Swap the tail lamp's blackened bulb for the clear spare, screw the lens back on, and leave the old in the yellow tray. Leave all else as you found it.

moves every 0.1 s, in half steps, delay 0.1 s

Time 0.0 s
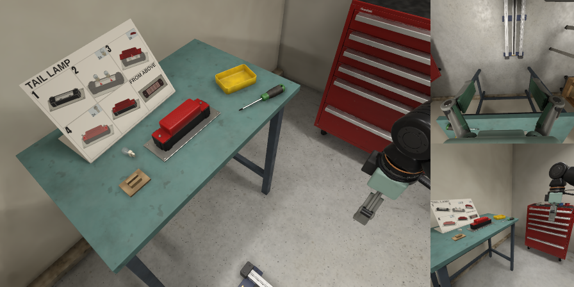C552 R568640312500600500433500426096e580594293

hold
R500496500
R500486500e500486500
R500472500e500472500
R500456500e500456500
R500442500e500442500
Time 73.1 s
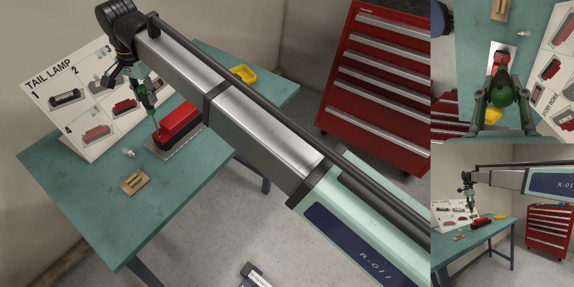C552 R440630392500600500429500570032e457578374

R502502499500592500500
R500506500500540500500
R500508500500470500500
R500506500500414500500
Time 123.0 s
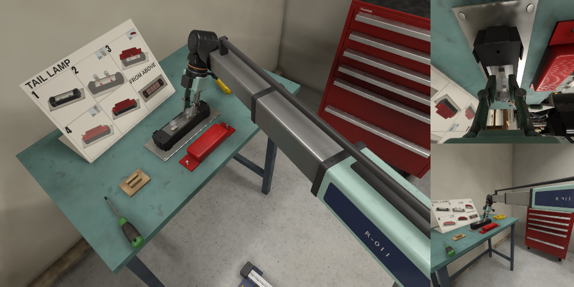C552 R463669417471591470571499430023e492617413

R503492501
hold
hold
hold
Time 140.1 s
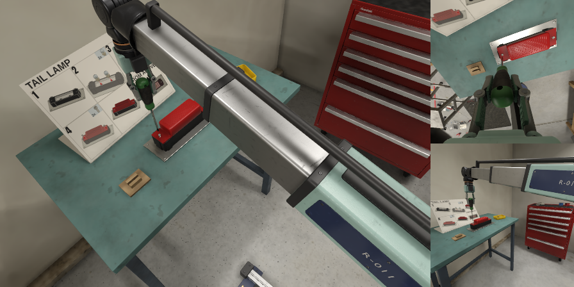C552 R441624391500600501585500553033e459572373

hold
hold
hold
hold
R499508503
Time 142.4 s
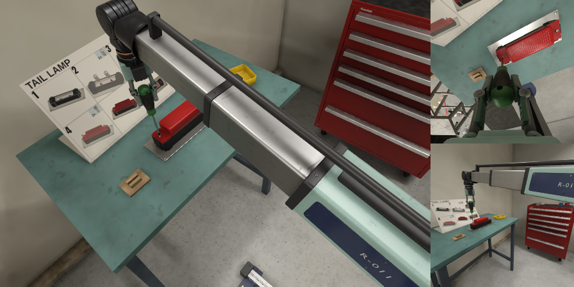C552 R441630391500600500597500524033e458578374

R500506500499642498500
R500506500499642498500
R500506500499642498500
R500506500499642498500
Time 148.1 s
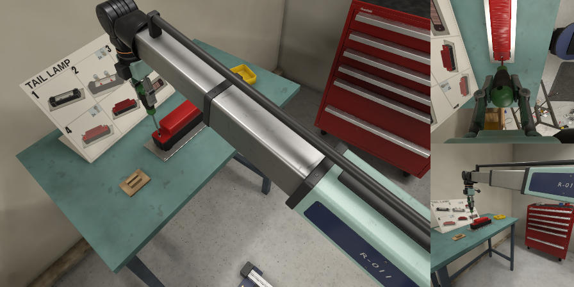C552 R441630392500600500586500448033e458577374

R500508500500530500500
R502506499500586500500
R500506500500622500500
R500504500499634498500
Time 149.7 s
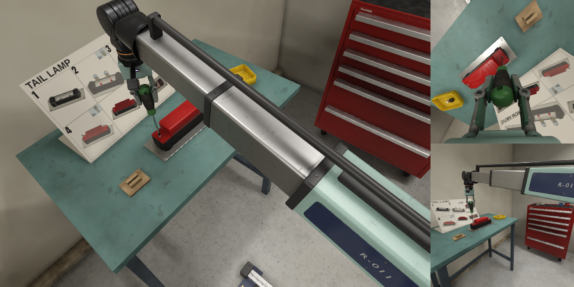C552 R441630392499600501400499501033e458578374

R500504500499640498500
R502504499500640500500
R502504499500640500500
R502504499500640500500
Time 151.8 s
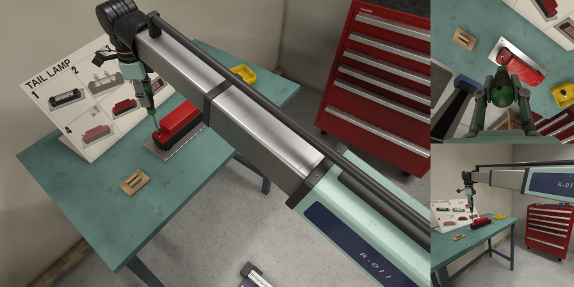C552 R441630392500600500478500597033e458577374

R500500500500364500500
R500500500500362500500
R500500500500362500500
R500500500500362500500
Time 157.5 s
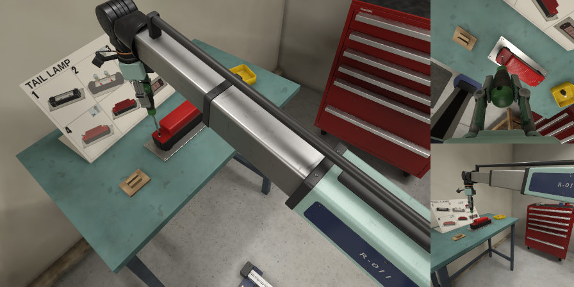C552 R441630392501600500487500599033e458578374

R500500500500364500500
R500500500500364500500
R498500501500364500500
R498500501500362500500
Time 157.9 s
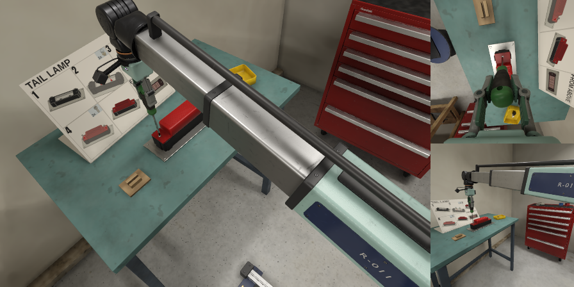C552 R441630392500600500419500559033e458578374

R500500500500362500500
R500500500500362500500
R500498500500364500500
R500498500500364500500
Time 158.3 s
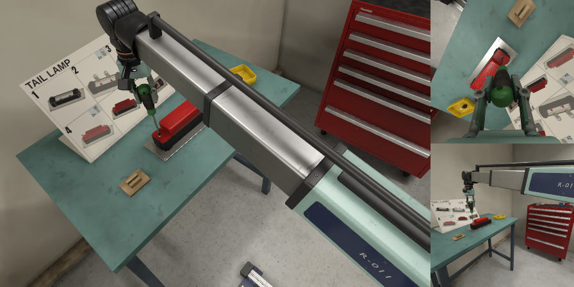C552 R441630392500600500402500482033e458578374

R500498500500364500500
R499500498500362500500
R499500498500362500500
R499500498500362500500
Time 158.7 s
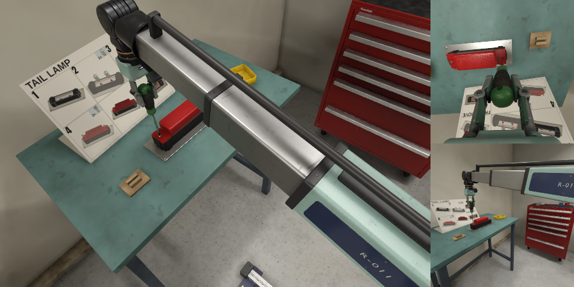C552 R441630392499600500446500416033e458578374

R500500500500364500500
R500500500500364500500
R500500500500364500500
R500500500500362500500
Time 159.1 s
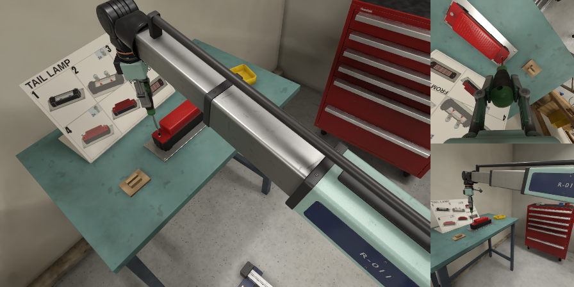C552 R441630392499600500523500403033e458578374

R502500499500362500500
R502500499500370500500
R502504499500408500500
R500508500500460500500
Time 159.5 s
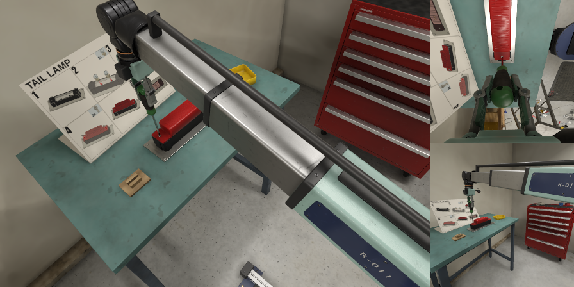C552 R441630392500600499586500448033e458578374

R500508500500530500500
R500506500499586498500
R500506500499620498500
R500504500499634498500
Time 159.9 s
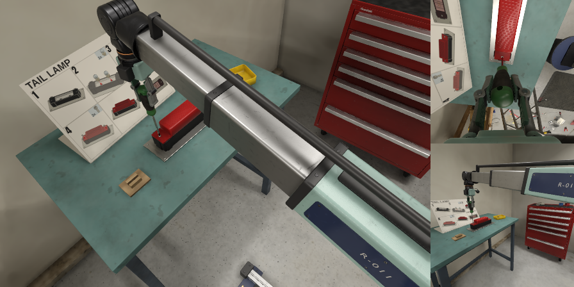C552 R441630392499600500575500434033e458578374

R500504500499638498500
R500504500499640498500
R500504500499640498500
R500504500499640498500
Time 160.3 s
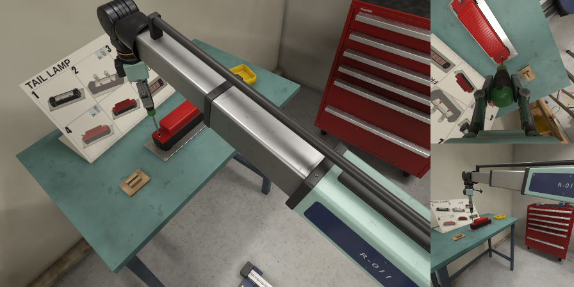C552 R440630392499600500504500400033e458578374

R501504502499638498500
R501504502499638498500
R503504501500638500500
R502504499500640500500
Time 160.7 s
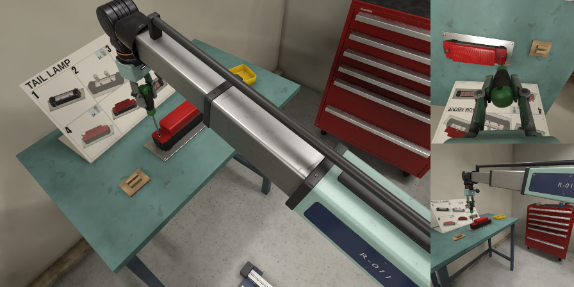C552 R440630392500600500431500428033e458578374

R502504499500640500500
R500504500499640498500
R500504500499640498500
R500504500499640498500
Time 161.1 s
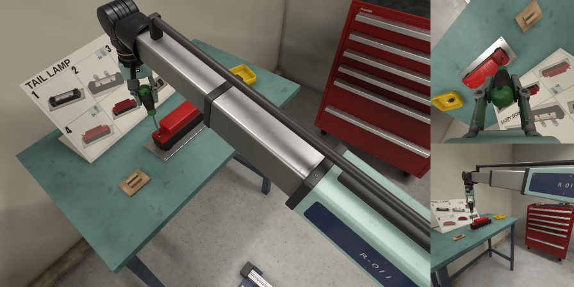C552 R441630392500600501400500501033e458578374

R502504499499638498500
R503504501500638500500
R502504499500638500500
R500504500499640498500
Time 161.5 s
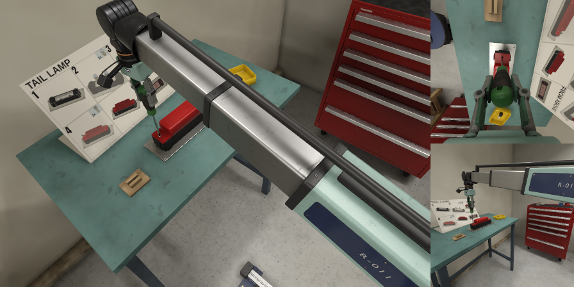C552 R441630392500600501432499573033e458578374

R500504500499640498500
R500504500499640498500
R502504499500640500500
R500504500500632500500
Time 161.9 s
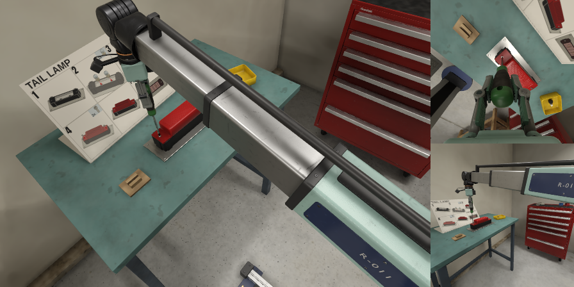C552 R441631392500600500507500600033e458578374

R500504500500594500500
R500504500499550498500
hold
hold
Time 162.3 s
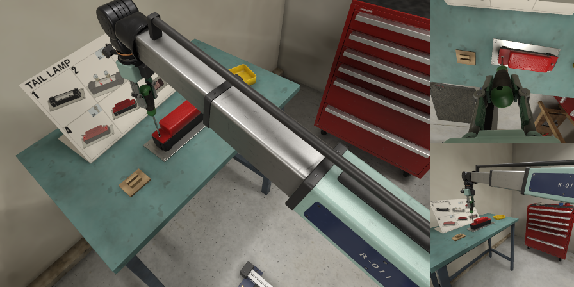C552 R441631391500600500554500584033e458578374

hold
R500498500
R500494500500494500500
R501494502500456500500
R501496502500412500500
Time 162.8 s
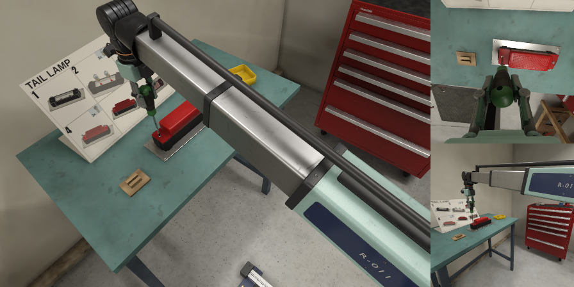C552 R441630391500600500553500585033e458578374

R501500502500380500500
R500500500500368500500
R500500500500364500500
R500498500500362500500
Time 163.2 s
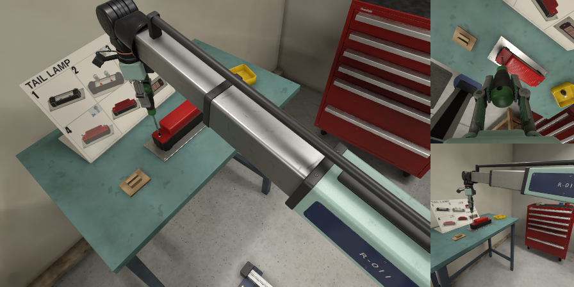C552 R441630392500600500488500599033e458578374

R498500501500362500500
R500500500500364500500
R500500500500364500500
R500500500500364500500
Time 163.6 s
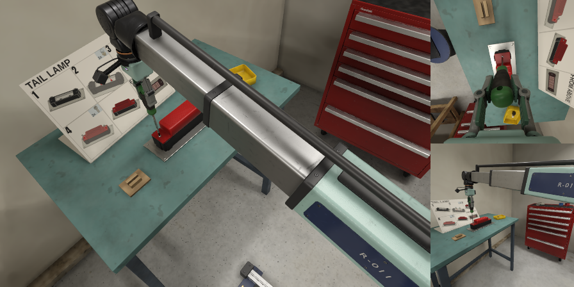C552 R441630392500600500419500559033e458578374

R500500500500362500500
R500500500500362500500
R500500500500362500500
R500498500500364500500
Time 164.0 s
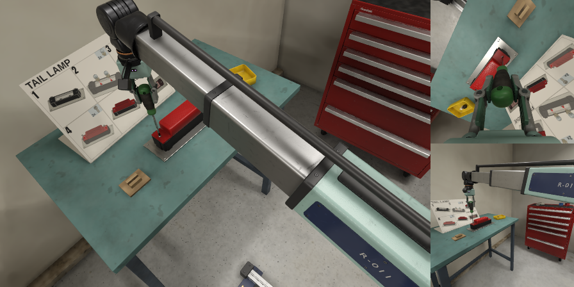C552 R441630392500600500402500482033e458578374

R500498500500364500500
R499500498499364498500
R499500498500362500500
R499500498500362500500
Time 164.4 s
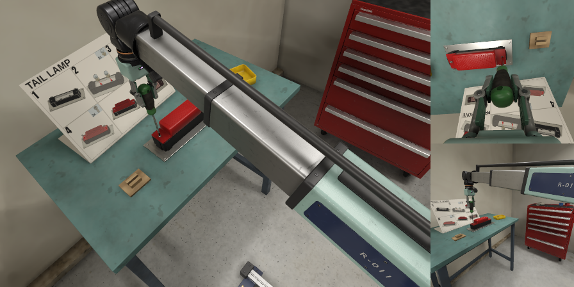C552 R441630392500600500445500416033e458578374

R500500500500362500500
R500500500500364500500
R500500500500364500500
R500500500500364500500
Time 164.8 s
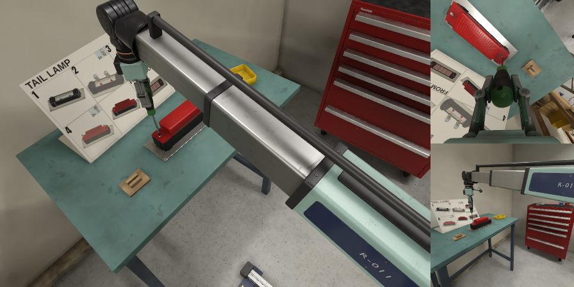C552 R441630392500600500524500403033e458578374

R500500500500362500500
R500500500500370500500
R500504500500408500500
R500508500500460500500
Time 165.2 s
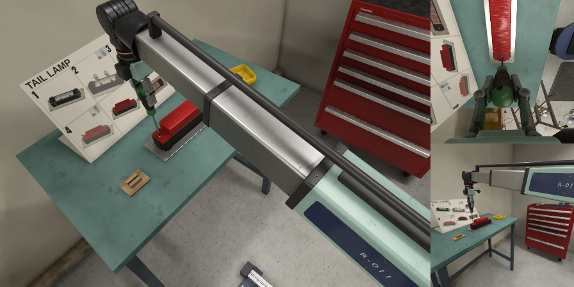C552 R441630392500600499586500448033e458578374

R500508500502530499500
R502506499502586499500
R500506500500620500500
R501504502500634500500
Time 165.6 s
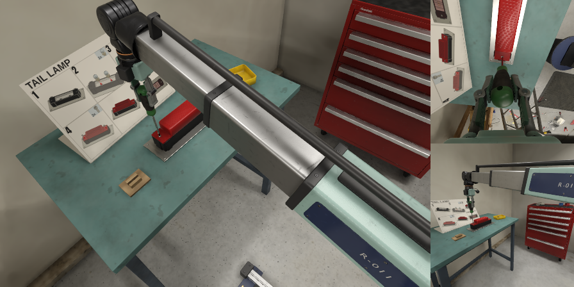C552 R440631391499600500575501434033e458578374

R501504502499638498500
R501504502499640498500
R500504500499638498500
R500504500499638498500
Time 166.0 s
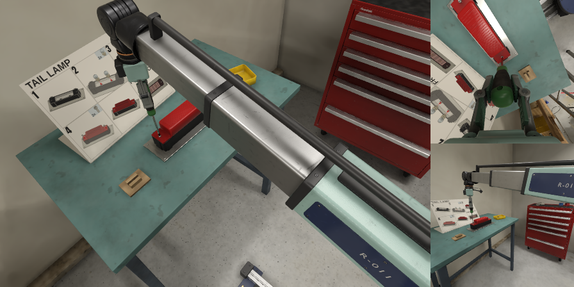C552 R441631392499600500504500400033e458578374

R500504500499638498500
R500504500500640500500
R503504501500640500500
R503504501500640500500
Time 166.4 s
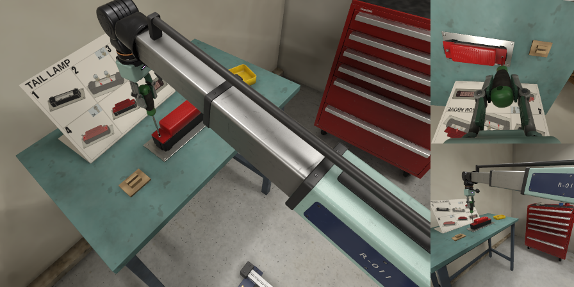C552 R441631392499600501430500428033e458578374

R501504502499638498500
R500504500499638498500
R500504500499638498500
R502504499500640500500
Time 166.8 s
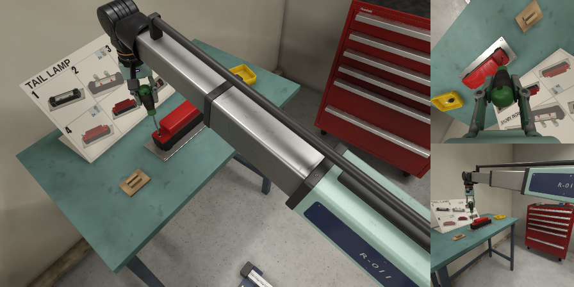C552 R441631392500600500400500501033e458578374

R502504499500640500500
R502504499500640500500
R500504500499640498500
R500504500499638498500
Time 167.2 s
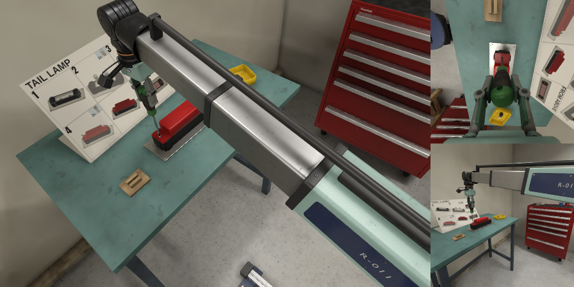C552 R441631392500600501432499574033e458578374

R500504500499638498500
R502504499500638500500
R502504499500640500500
R500504500500632500500
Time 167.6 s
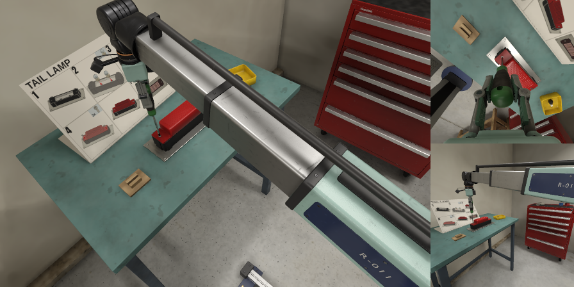C552 R441631391500600500507500600033e458578374

R500504500499594498500
R500504500499550498500
R500504500
hold
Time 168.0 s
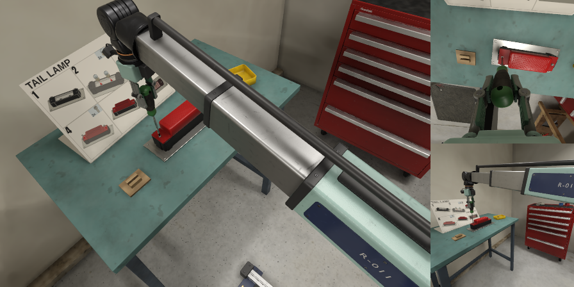C552 R441631391500600500554500584033e458578374

hold
R500498500
R500494500499494498500
R500494500500456500500
R502496499500410500500
